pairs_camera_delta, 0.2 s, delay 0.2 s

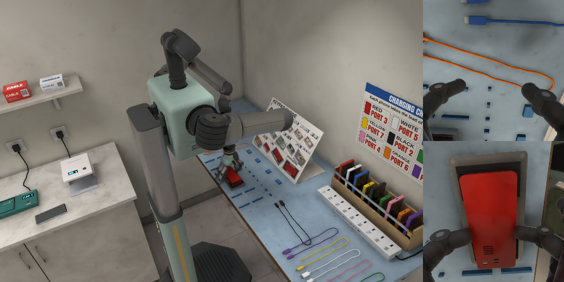R 102 172 1749, 9 80 59, -90 32 -30, 44, tips 0 -32 129, 23 78 145, 0 30 131, -23 85 143. L 94 -17 1952, 10 80 59, 90 -33 29, 64, tips 0 42 140, 23 -103 129, 0 -39 141, -23 -103 129. Base. Camera 2066, -10 -80 -59

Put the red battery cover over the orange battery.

R: position x=+1 y=+2 z=+6 rotation rx=-2.2 ry=-2.1 rz=+3.3 grip=-15 thumb thumb_x=+0 thumb_y=+5 thumb_z=-2 index index_x=+0 index_y=+0 index_z=+0 middle middle_x=+0 middle_y=-7 middle_z=-2 ring ring_x=+0 ring_y=+5 ring_z=-3 | L: position x=+0 y=+0 z=+0 grip=+1 thumb thumb_x=+0 thumb_y=-1 thumb_z=-1 index index_x=+0 index_y=+0 index_z=+0 middle middle_x=+0 middle_y=+0 middle_z=+0 ring ring_x=+0 ring_y=+0 ring_z=+0 | base forward=+0 left=+0 turn_left=+0.0
